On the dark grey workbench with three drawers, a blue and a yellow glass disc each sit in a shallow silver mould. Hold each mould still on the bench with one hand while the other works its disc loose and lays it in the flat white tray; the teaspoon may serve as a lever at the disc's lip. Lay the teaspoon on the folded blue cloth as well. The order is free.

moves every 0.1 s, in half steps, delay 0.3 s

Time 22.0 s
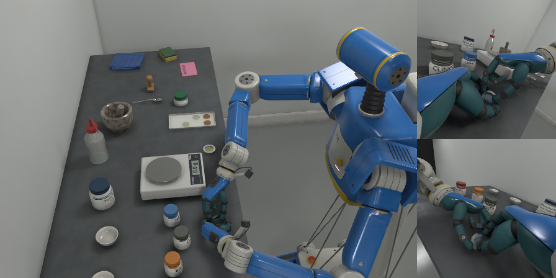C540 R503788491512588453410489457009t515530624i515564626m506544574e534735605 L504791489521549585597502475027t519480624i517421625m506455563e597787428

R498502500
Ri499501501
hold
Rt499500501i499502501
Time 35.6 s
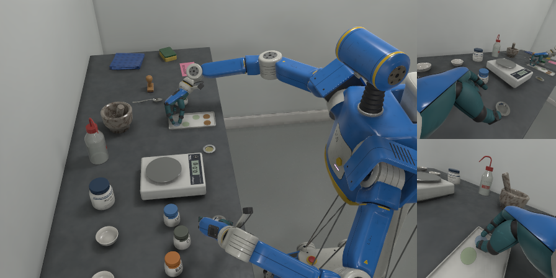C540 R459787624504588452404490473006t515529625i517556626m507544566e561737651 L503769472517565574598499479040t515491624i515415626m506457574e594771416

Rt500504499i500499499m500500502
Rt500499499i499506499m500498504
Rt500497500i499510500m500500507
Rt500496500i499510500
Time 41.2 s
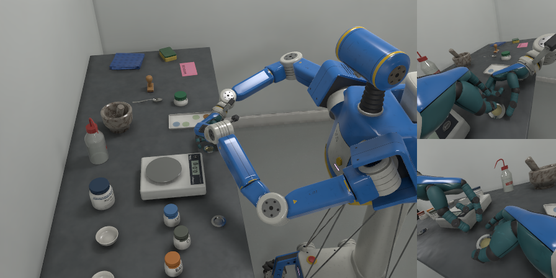C540 R495787583512550414401499485040t515509624i515585626m507543574e586747664 L495776580517588545585510448009t515471625i516437625m506456575e548762476

hold
hold
hold
R502498498
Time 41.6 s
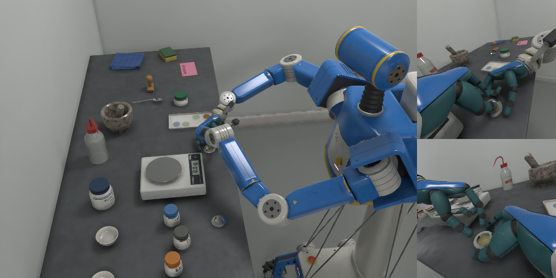C540 R495790584513550414401499485040t515509624i515585626m507543574e586749663 L496781581517588545584511448009t515471625i516437625m506456575e550764478

R502500498
R502504498
R502508498
R502508498
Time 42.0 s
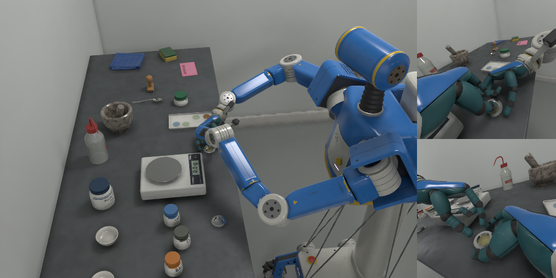C540 R495790584513550414401499485040t515509624i515585626m507543574e586749663 L496781581517588545585511448009t515471625i516437625m506456575e550764478

Rt498500500
R502508496t497500500
Rt496500500
Rt497505500i499496500
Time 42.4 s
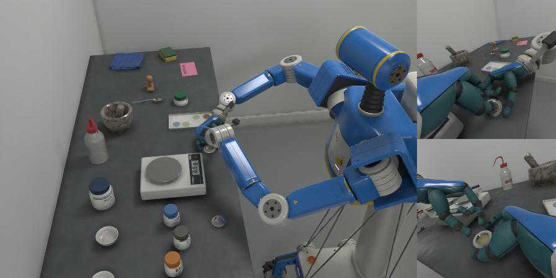C540 R495790584512549414401499485041t518509624i516584626m507543574e586750663 L496780581517588545584511448009t515471625i516437625m506456575e550764478

hold
hold
R504508496t497504500
Rt497504500i499496500
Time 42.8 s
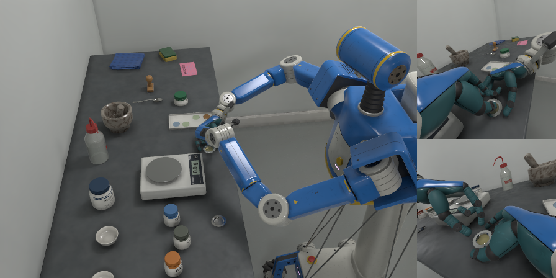C540 R495790584512549414401499485039t518510625i516584626m507543574e586750663 L496781581517588545585511448009t515471625i516437625m506456575e550764478

hold
Rt497499500
hold
R504510496
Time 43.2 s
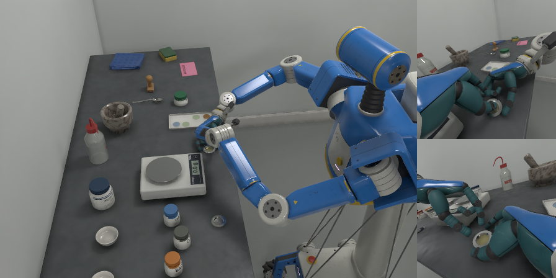C540 R495790584512549414401498485037t518511625i516583626m507543574e586750663 L496781581517588545585511448009t515471625i516437625m506456575e550764478

hold
Ri499496500
R506508497
hold
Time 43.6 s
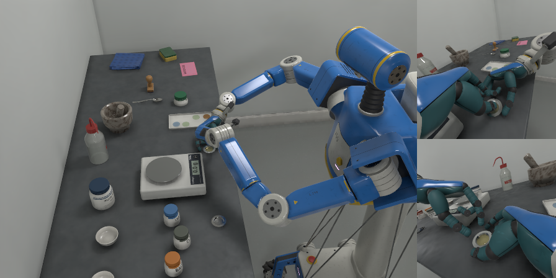C540 R495790584512549414401498486037t519511625i517583626m507543574e586751663 L496781581517588545585511448009t515471625i516437625m506456575e550764478

hold
R506510497t497501500i499499500
Rt497505499i499495499m500500498
Rt497507499i499493499m500500497
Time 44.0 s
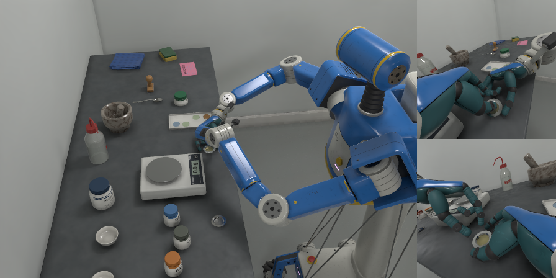C540 R495790584512549414401498486037t519511625i517582626m507543574e586751663 L496781581517588545585511448009t515471625i516437625m506456575e550764478

Rm500500497
R504508496t497507500i499492500m500500497
Ri499492500m500500497
hold
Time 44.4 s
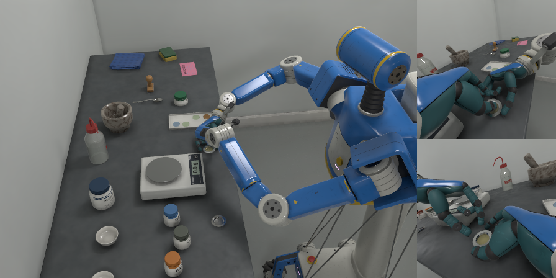C540 R495790584512549414401498485033t519515624i517581625m507544572e586751663 L496781581517588545585511448009t515471625i516437625m506456575e550764478

Rt497506499i499492499m500500497
L500506500
Ri499492499m500500497 L498520500498502500500
L498528500
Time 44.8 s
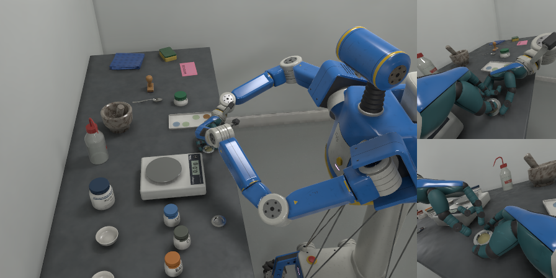C540 R495790584512549414401498485029t519517624i517579626m507544568e586751663 L496781581517588545585511448009t515471625i516437625m506456575e550764478

Ri499492499m500501497 L498526500
L500516500
L500506500
hold
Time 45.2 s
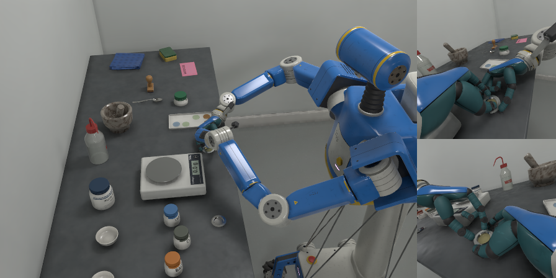C540 R495790584512549414401498485028t519518624i517578626m507544565e586751663 L495785581517588544584510447009t515471625i516437625m506456575e550765478

hold
hold
L500498498
L500500498
